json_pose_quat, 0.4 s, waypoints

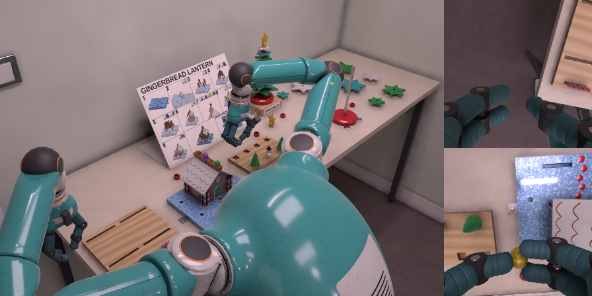R 341 -288 163, 1 -1 -100, 17 99 -1, 5, tips 0 -13 129, 12 9 130, -12 10 131. L 372 328 204, 1 0 -100, 0 -100 0, 15, tips 0 16 145, 12 -16 147, -12 -16 147. Base. Camera -289 640 937, 49 -65 -58, -80 -60 0
{"right": {"position": [0.341, -0.288, 0.163], "rotation": [0.005, 0.083, 0.997, -0.005], "gripper": 0.005, "thumb": [0.000, -0.013, 0.129], "index": [0.012, 0.009, 0.130], "middle": [-0.012, 0.010, 0.131]}, "left": {"position": [0.372, 0.328, 0.204], "rotation": [0.002, 1.000, 0.000, 0.007], "gripper": 0.015, "thumb": [0.000, 0.016, 0.145], "index": [0.012, -0.016, 0.147], "middle": [-0.012, -0.016, 0.147]}, "base": [0.000, 0.000, 0.000]}

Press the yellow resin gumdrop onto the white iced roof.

{"right": {"position": [0.353, -0.194, 0.183], "rotation": [0.002, 0.083, 0.997, -0.001], "gripper": 0.000, "thumb": [0.000, -0.010, 0.128], "index": [0.012, 0.006, 0.129], "middle": [-0.012, 0.006, 0.128]}, "left": {"rotation": [0.003, 1.000, 0.000, 0.007]}}
